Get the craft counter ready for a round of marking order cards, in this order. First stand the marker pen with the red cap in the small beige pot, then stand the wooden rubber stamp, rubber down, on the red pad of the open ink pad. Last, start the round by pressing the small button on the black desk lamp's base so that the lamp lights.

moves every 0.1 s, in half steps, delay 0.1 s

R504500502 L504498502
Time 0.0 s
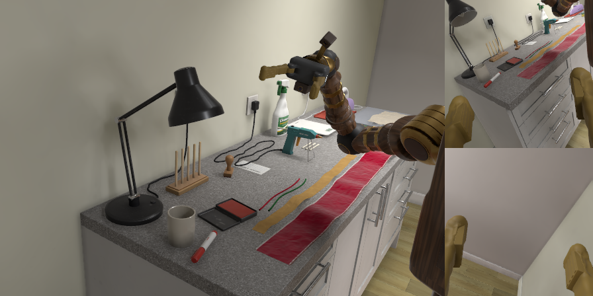C520 R533538453446508416417481552100e604591532 L566590351485507599599503515100e635539279

R501506504502498499500
R492520506504498495500
R478548511510496490500
R464578516518494484500
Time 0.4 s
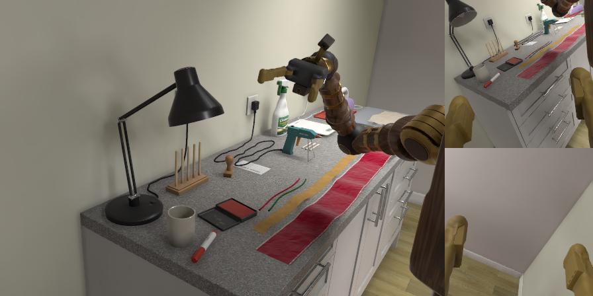C520 R530543454447512416415482550100e605591532 L566590351485507599599503515100e635539279

R456604521522492479500
R450620526525490477500
R449628529524490475500
R451630531525490477460
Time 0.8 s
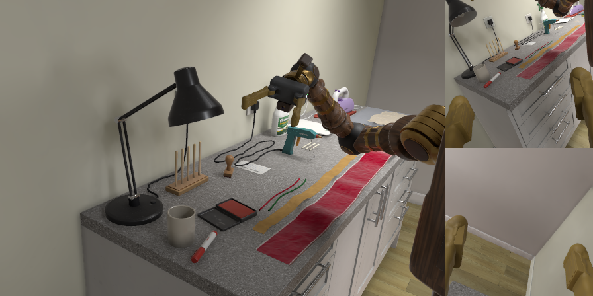C520 R523559457454527416411486544100e605590532 L566590351485507599599503515100e635539279

R453632534524490478460
R455632537522490479460
R458632540519490479465
R461632542518492480500
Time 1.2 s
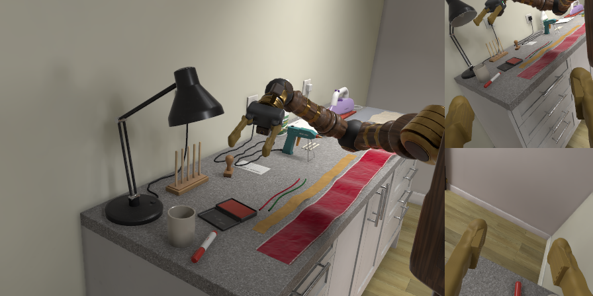C520 R513584464464544418407493536050e604588533 L566590351485507599599503515100e635539279

R465632544516492484500
R471632545514494485500
R474632546512494486500
R478630545512496486500e440454496
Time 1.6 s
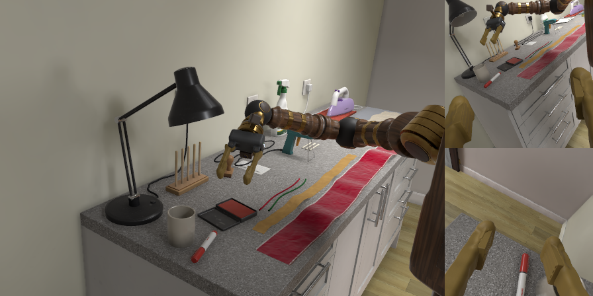C520 R508603470471552420405498533050e601586533 L566590351485507599599503515100e635539279

R479630547512498489500
R481628546513500491500
R481624546511502492500
R480616544511504495500e427470481
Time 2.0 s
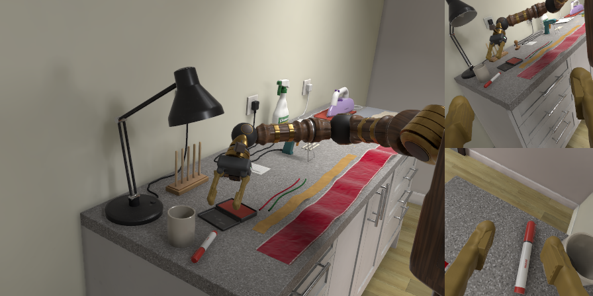C520 R503625477475559423405502532050e595583532 L566590351485507599599503515100e635539279

R480598541510506497500e432486477
R483574534510506500500
R492544523508506501500 L506498501
R503520510
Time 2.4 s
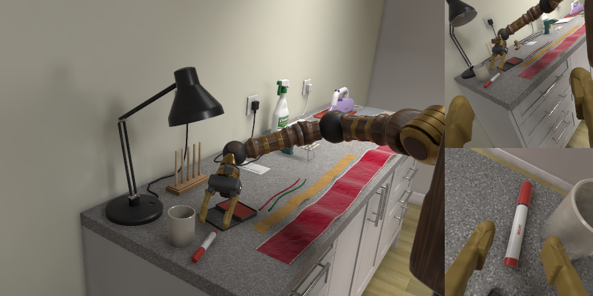C520 R498640483474563427406501534050e588581530 L566590351485507599599503515100e635539279

R511504505503502500500
hold
hold
R516494501
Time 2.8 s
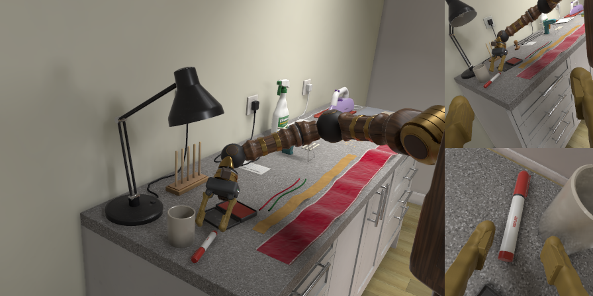C520 R497641484473564428406500535050e587581530 L566590351485507599599503515100e636539279

hold
hold
hold
hold
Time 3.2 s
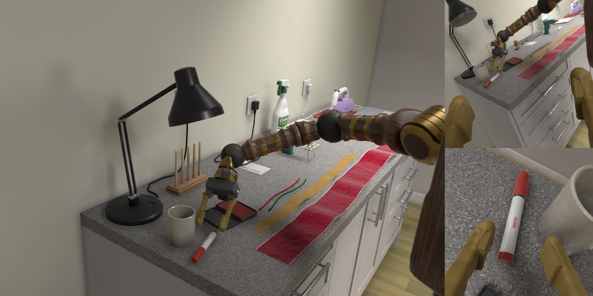C520 R497641483473564428406500535050e587581530 L566590351485507599599503515100e636539279

R520494503
R520492503
hold
hold
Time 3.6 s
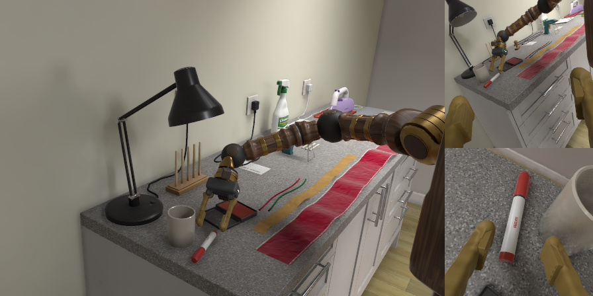C520 R498641483473564428406500535050e587581530 L566590351485507599599503515100e636539279

hold
R518498497500502500486
R517502490
R518514487
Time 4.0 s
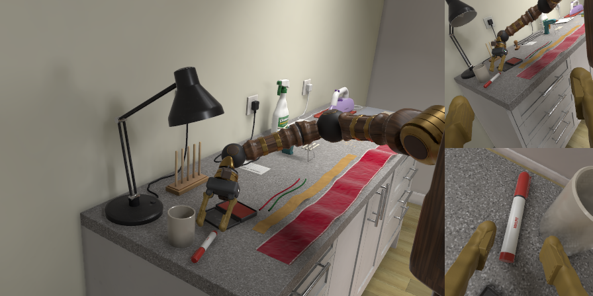C520 R498641483473564428406501535036e588581530 L566590351485507599599503515100e636539279

R515522490
R514524492e488556477
R512520499501502502500e496568473
Re497562475
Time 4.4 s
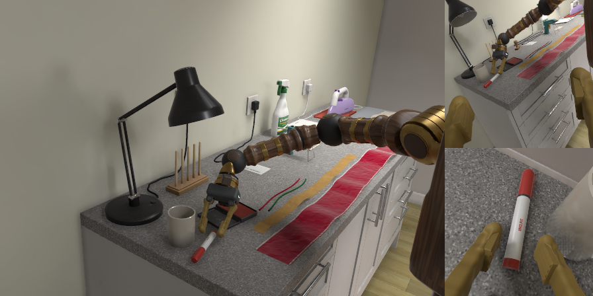C520 R498645481473565429407500536036e588586529 L566590351485507599599503515100e636539279

hold
hold
R510498503
hold
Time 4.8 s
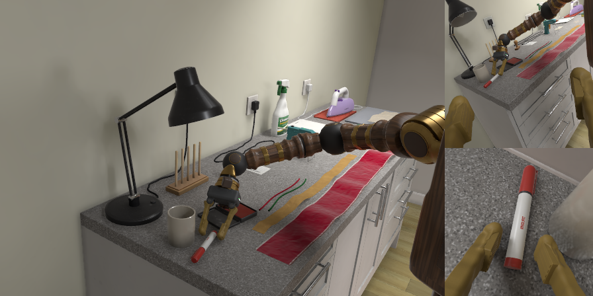C520 R498646481472565429407500536036e590590528 L566590351485507599599503515100e635539279

hold
R510500503498504501500
R507504503498508501500
R507506503497510500500
R507506503497510500500
hold
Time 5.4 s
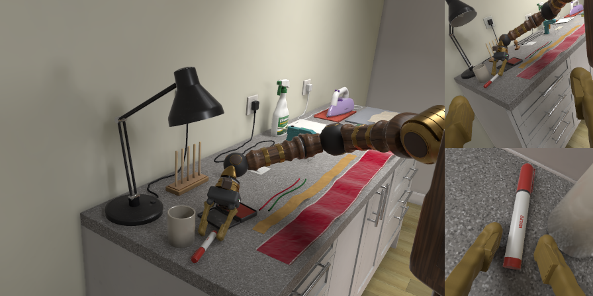C520 R498647481470564430408500540036e591590528 L566590351485507599599503515100e635539279

hold
R510502503
R510502503500500500464
hold
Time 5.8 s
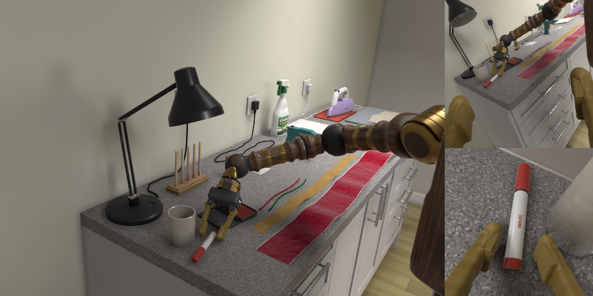C520 R498647481468564430409500542036e591591528 L566590351485507599599503515100e635539279

hold
hold
hold
hold
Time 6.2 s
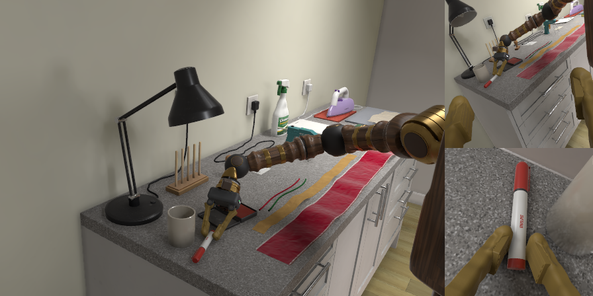C520 R497647481468564430409500541016e591591528 L566590351485507599599503515100e635539279

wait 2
R511490502
R511480502
R511462502505498504500
R512450499513494508500
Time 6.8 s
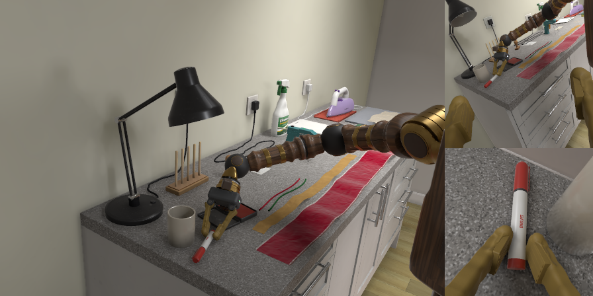C520 R497646481468564430409500541015e591589529 L566590351485507599599503515100e635539279

R514444495524488513500
R515444490532484517500
R515444487537482518500
R514446485540480521500
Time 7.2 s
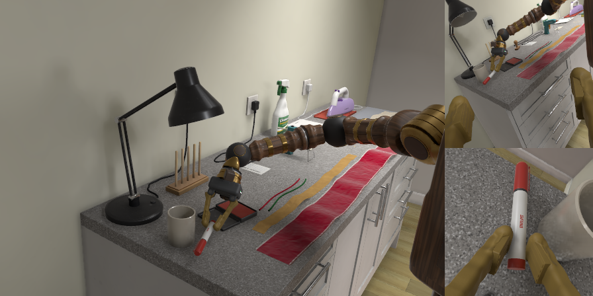C520 R497638480467571438407488535015e592582531 L566590351485507599599503515100e635539279

R513446483541480520500
R509446481542480521500
R507446483544482520500
R507446485544482520500
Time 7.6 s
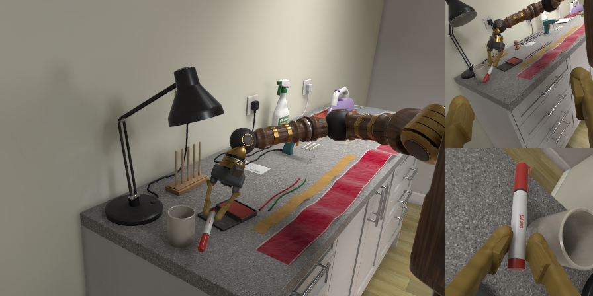C520 R498630479464580453407470521015e593579532 L566590351485507599599503515100e635539279

R508446487544484520500
R506446488544484520500
R507446490544486520500
R507448490546486519500
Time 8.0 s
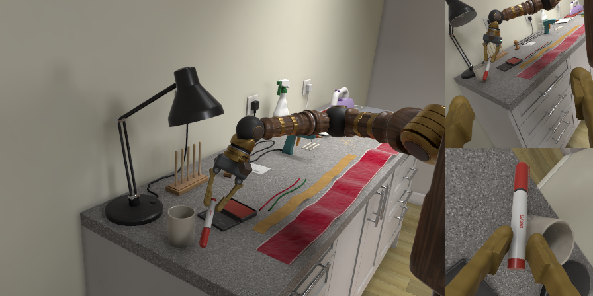C520 R498621477458586471410457504015e591576532 L566590351485507599599503515100e635539279

R509448491546488519500
R507448493547488518500
R507448495547488518500
R507448495547488518500
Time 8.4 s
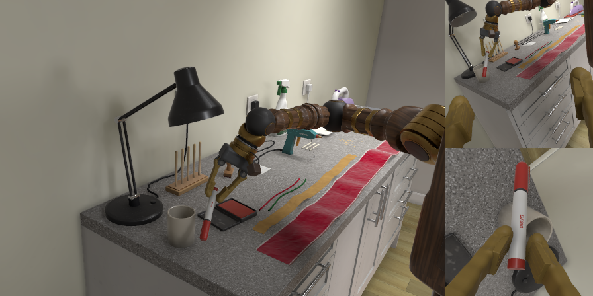C520 R498612475449585493416448483015e587571531 L566590351485507599599503515100e635539279

R506450498546488516500
R504452499546488516500
R500454503548488515500
R493458505549488514500
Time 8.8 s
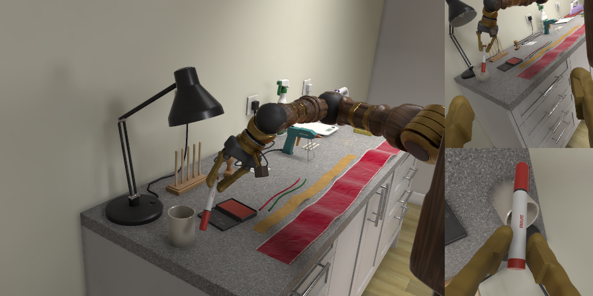C520 R498605475441580511423448463015e582565529 L566590351485507599599503515100e635539279

R485462510550490511500
R477466516550490508500
R464472526548490505500
R454480533546490502500
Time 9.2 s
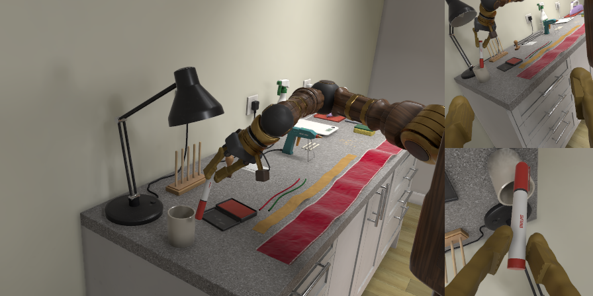C520 R495600476436572527428455447015e575556525 L566590351485507599599503515100e635539279

R456488534537490500500
R462494530529492499500
R478496521
hold
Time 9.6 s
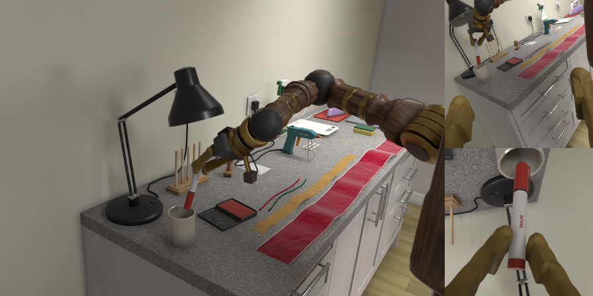C520 R487598480434565537431467435015e571551522 L566590351485507599599503515100e636539279

R503496508503500500500
hold
R506498505
hold
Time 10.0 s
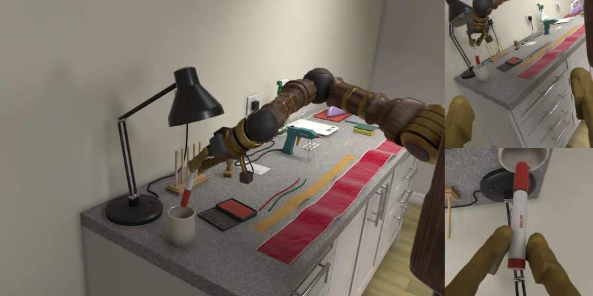C520 R486598481434564539431468434015e571550522 L566590351485507599599503515100e636539279

hold
hold
R505498507
hold
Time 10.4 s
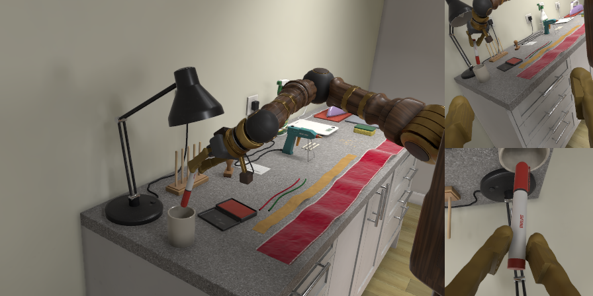C520 R486598481434564539431468435015e571551522 L566590351485507599599503515100e635539279

hold
R502508506
R501522504
R498542504
